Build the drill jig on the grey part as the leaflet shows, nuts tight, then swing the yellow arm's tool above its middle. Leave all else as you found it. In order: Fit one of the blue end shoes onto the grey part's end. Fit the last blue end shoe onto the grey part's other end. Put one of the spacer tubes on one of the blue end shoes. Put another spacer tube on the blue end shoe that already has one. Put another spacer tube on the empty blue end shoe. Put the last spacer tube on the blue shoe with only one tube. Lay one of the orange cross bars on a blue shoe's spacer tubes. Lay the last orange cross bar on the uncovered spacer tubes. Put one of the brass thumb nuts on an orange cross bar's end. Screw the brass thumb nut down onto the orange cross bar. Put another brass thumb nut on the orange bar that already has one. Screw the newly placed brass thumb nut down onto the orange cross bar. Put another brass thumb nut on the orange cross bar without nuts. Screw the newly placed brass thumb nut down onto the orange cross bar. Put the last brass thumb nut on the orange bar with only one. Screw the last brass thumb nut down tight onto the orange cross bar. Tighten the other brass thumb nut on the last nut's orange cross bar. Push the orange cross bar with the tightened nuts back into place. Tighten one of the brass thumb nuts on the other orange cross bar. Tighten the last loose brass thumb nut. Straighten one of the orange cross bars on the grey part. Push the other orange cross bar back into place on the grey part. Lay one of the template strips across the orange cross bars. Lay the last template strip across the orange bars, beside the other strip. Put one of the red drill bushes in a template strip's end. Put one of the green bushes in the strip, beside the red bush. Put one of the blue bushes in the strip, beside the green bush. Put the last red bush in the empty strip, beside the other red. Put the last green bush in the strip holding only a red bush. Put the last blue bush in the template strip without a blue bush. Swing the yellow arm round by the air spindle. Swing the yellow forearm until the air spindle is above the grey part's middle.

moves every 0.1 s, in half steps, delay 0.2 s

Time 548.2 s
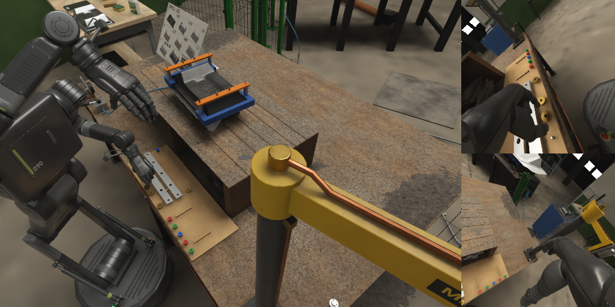C546 R431612399500600500594500466096t515488623i521606624m504606625r487607622l472604602e367594346 L387762458500600500433500574023t515480625i515427625m506456574r490460566l479461560e302706507

L501524496
L501514498500498500500
hold
hold
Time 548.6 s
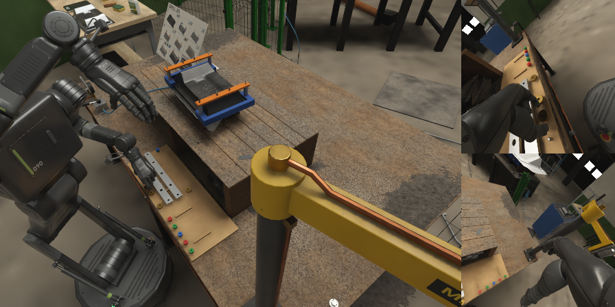C546 R431612399500600500594500466096t515488623i521606624m504606625r487607622l472604602e367594346 L387767458500600500433500574023t515480625i515428625m506456574r490460566l479461560e303707506

hold
L501500498
L501502498
L501504498
L501504498
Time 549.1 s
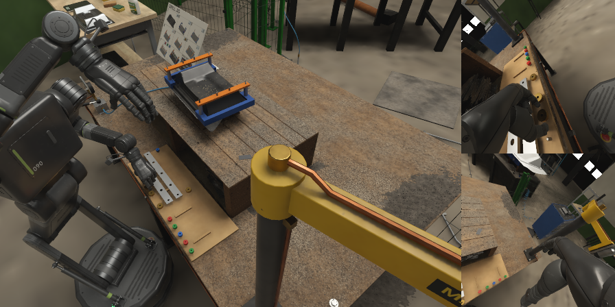C546 R431612399500600500594500466096t515488623i521606624m504606625r487607622l472604602e367594346 L388768458500600500433500574023t515480625i515427625m506456574r490460566l479461560e303707506

L501506498
L501506498
L501506496i499499500
L499506497
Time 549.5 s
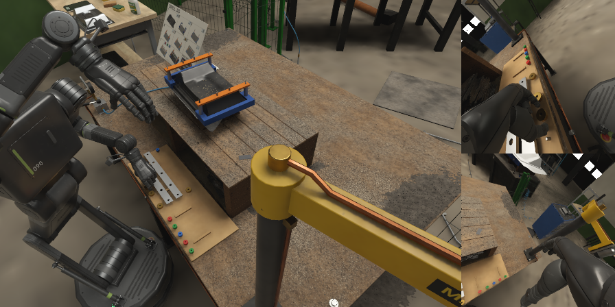C546 R431612399500600500594500466096t515488623i521606624m504606625r487607622l472604602e367594346 L388769458500600500433500574023t515480625i515427625m506456574r490460566l479461560e303707506

L501498498
Li500498500
hold
hold
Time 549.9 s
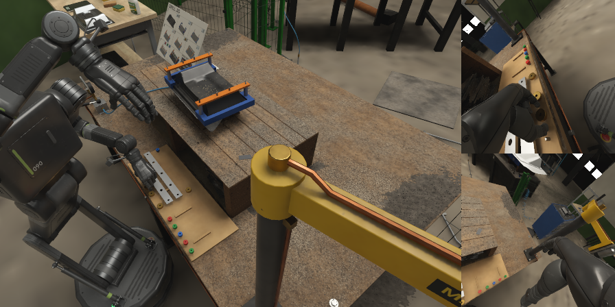C546 R431612399500600500594500466096t515488623i521606624m504606625r487607622l472604602e367594346 L388769458500600500433500574024t515480625i515427625m506456574r490460566l479461560e303708506

hold
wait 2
L497496497500502500500
L498496495i500501500
L498496495
